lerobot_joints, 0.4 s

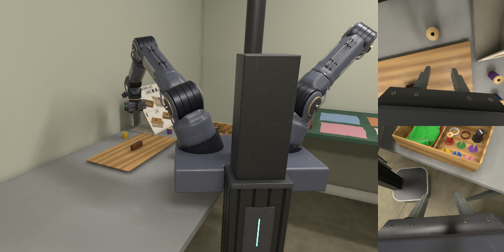R joints 54 35 31 94 -4 62 -115, 427 -321 170, 0 59 -81, 100 0 0, 60. L joints 20 52 -12 63 -9 58 22, 556 454 105, 0 -1 -100, 70 -71 1, 47. Torso joints 581. Base. Camera -803 212 510, 95 -3 -30, -3 -100 1
{"right_j1.pos": 54.1, "right_j2.pos": 35.0, "right_j3.pos": 31.3, "right_j4.pos": 94.3, "right_j5.pos": -3.6, "right_j6.pos": 62.1, "right_j7.pos": -114.8, "right_grip.pos": 55, "left_j1.pos": 19.7, "left_j2.pos": 51.7, "left_j3.pos": -12.3, "left_j4.pos": 62.6, "left_j5.pos": -9.2, "left_j6.pos": 57.6, "left_j7.pos": 22.4, "left_grip.pos": 43, "t1.pos": 580.5, "forward.pos": 0.0, "left.pos": 0.0, "turn_left.pos": 0.0}

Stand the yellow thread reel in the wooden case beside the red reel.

{"right_j1.pos": 54.1, "right_j2.pos": 35.0, "right_j3.pos": 31.3, "right_j4.pos": 94.3, "right_j5.pos": -3.6, "right_j6.pos": 62.1, "right_j7.pos": -114.8, "right_grip.pos": 55, "left_j1.pos": 26.3, "left_j2.pos": 63.1, "left_j3.pos": -11.5, "left_j4.pos": 39.7, "left_j5.pos": -6.9, "left_j6.pos": 67.2, "left_j7.pos": 19.6, "left_grip.pos": 43, "t1.pos": 580.5, "forward.pos": 0.0, "left.pos": 0.0, "turn_left.pos": 0.0}
